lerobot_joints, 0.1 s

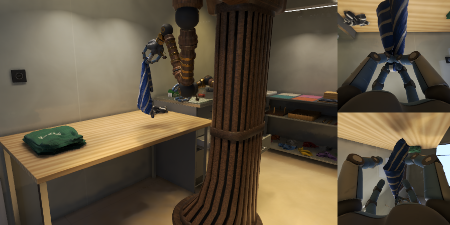R joints 14 -19 7 123 68 -84 -119, 498 -145 1039, 49 79 -37, -46 60 66, 90, tips 0 -54 179, 55 0 179, 0 55 179, -55 0 179. L joints -57 23 32 143 -30 -114 -47, 594 73 1300, 71 0 -71, -50 71 -50, 2, tips 0 12 175, 9 1 173, 2 -10 174, -10 3 174. Torso joints 549. Base. Camera -756 1242 1319, 68 -70 -22, -72 -70 0
{"right_j1.pos": 14.3, "right_j2.pos": -19.5, "right_j3.pos": 7.3, "right_j4.pos": 122.6, "right_j5.pos": 68.5, "right_j6.pos": -84.4, "right_j7.pos": -118.5, "right_grip.pos": 46, "right_thumb_x.pos": 0.0, "right_thumb_y.pos": -54.5, "right_thumb_z.pos": 178.8, "right_index_x.pos": 54.7, "right_index_y.pos": 0.2, "right_index_z.pos": 179.0, "right_middle_x.pos": -0.1, "right_middle_y.pos": 54.7, "right_middle_z.pos": 178.9, "right_ring_x.pos": -54.7, "right_ring_y.pos": -0.1, "right_ring_z.pos": 178.7, "left_j1.pos": -57.0, "left_j2.pos": 22.6, "left_j3.pos": 31.7, "left_j4.pos": 142.8, "left_j5.pos": -30.2, "left_j6.pos": -113.8, "left_j7.pos": -47.1, "left_grip.pos": 1, "left_thumb_x.pos": 0.0, "left_thumb_y.pos": 11.6, "left_thumb_z.pos": 174.7, "left_index_x.pos": 9.3, "left_index_y.pos": 1.1, "left_index_z.pos": 173.2, "left_middle_x.pos": 1.8, "left_middle_y.pos": -10.3, "left_middle_z.pos": 174.4, "left_ring_x.pos": -9.8, "left_ring_y.pos": 2.6, "left_ring_z.pos": 173.6, "t1.pos": 549.4, "forward.pos": 0.0, "left.pos": 0.0, "turn_left.pos": 0.0}

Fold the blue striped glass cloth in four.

{"right_j1.pos": 14.3, "right_j2.pos": -19.4, "right_j3.pos": 7.4, "right_j4.pos": 122.5, "right_j5.pos": 68.6, "right_j6.pos": -84.5, "right_j7.pos": -118.6, "right_grip.pos": 46, "right_thumb_x.pos": 0.0, "right_thumb_y.pos": -54.6, "right_thumb_z.pos": 178.7, "right_index_x.pos": 55.2, "right_index_y.pos": 0.2, "right_index_z.pos": 178.9, "right_middle_x.pos": -0.1, "right_middle_y.pos": 54.3, "right_middle_z.pos": 178.8, "right_ring_x.pos": -54.4, "right_ring_y.pos": -0.1, "right_ring_z.pos": 178.6, "left_j1.pos": -57.1, "left_j2.pos": 22.6, "left_j3.pos": 31.6, "left_j4.pos": 142.7, "left_j5.pos": -30.3, "left_j6.pos": -113.8, "left_j7.pos": -47.0, "left_grip.pos": 0, "left_thumb_x.pos": 0.0, "left_thumb_y.pos": -10.5, "left_thumb_z.pos": 158.3, "left_index_x.pos": -22.3, "left_index_y.pos": 0.3, "left_index_z.pos": 146.7, "left_middle_x.pos": 0.2, "left_middle_y.pos": 23.9, "left_middle_z.pos": 146.1, "left_ring_x.pos": 23.1, "left_ring_y.pos": -0.3, "left_ring_z.pos": 145.9, "t1.pos": 549.4, "forward.pos": -4.6, "left.pos": 54.3, "turn_left.pos": -0.2}
